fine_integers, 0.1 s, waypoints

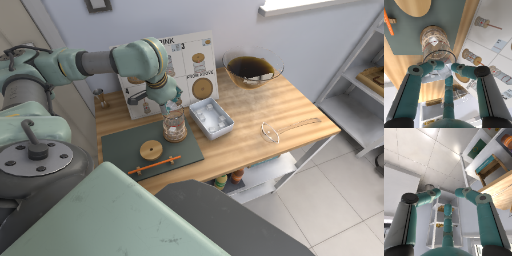R 448 -346 200, 42 -4 -91, 54 82 21, 34, tips 0 -25 146, 21 12 147, -22 13 147. L 412 371 178, 34 13 -93, -8 99 11, 21, tips 0 16 144, 18 -7 146, -19 -8 146. Base. Head 35 52. Camera 84 44 633, 50 35 -79, 57 -82 0
44758,-34574,20040,8312,25813,1309,3361,0,-2491,14648,2123,1221,14683,-2166,1251,14653,41250,37106,17835,-837,27886,1676,2088,0,1552,14383,1752,-699,14567,-1932,-803,14597,0,0,0,6095,9126

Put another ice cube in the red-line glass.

44837,-34669,19933,8248,25788,1386,3380,0,-2541,14665,2161,1230,14694,-2145,1227,14694,41046,37314,16586,-831,27883,1662,632,0,1576,14403,992,-620,14320,-1182,-675,14339,-17,47,-1,6001,9007
